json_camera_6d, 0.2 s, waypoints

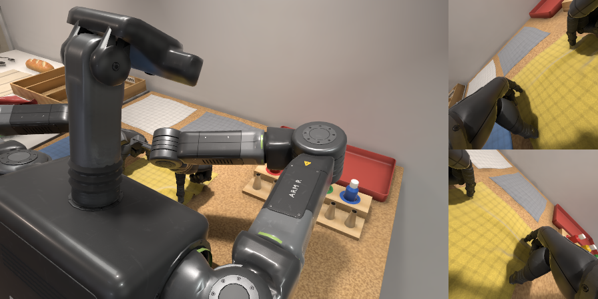R -92 104 848, -3 83 56, 45 -49 75, 57, tips 14 -1 126, 15 97 126, 6 44 72, -10 41 64, -21 40 58. L -263 43 931, -3 82 57, -62 43 -65, 62, tips 15 7 124, 15 -96 126, 6 -44 74, -10 -40 66, -22 -39 60. Base. Camera 1380, 3 -83 -56
{"right": {"position": [-0.092, 0.104, 0.848], "rotation": [-0.895, -0.272, 0.354, 0.445, -0.489, 0.750], "gripper": 0.057, "thumb": [0.014, -0.001, 0.126], "index": [0.015, 0.097, 0.126], "middle": [0.006, 0.044, 0.072], "ring": [-0.010, 0.041, 0.064], "little": [-0.021, 0.040, 0.058]}, "left": {"position": [-0.263, 0.043, 0.931], "rotation": [0.781, 0.373, -0.500, -0.624, 0.433, -0.651], "gripper": 0.062, "thumb": [0.015, 0.007, 0.124], "index": [0.015, -0.096, 0.126], "middle": [0.006, -0.044, 0.074], "ring": [-0.010, -0.040, 0.066], "little": [-0.022, -0.039, 0.060]}, "base": [0.000, 0.000, 0.000]}

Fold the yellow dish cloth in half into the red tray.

{"right": {"position": [-0.092, 0.107, 0.849], "rotation": [-0.896, -0.266, 0.357, 0.444, -0.500, 0.743], "gripper": 0.059, "thumb": [0.014, -0.004, 0.125], "index": [0.015, 0.097, 0.126], "middle": [0.006, 0.044, 0.072], "ring": [-0.010, 0.041, 0.064], "little": [-0.021, 0.039, 0.058]}, "left": {"position": [-0.264, 0.046, 0.931], "rotation": [0.781, 0.373, -0.501, -0.623, 0.424, -0.657], "gripper": 0.058, "thumb": [0.015, 0.006, 0.123], "index": [0.016, -0.091, 0.127], "middle": [0.006, -0.044, 0.075], "ring": [-0.010, -0.040, 0.066], "little": [-0.021, -0.039, 0.060]}, "base": [0.000, 0.000, 0.001]}
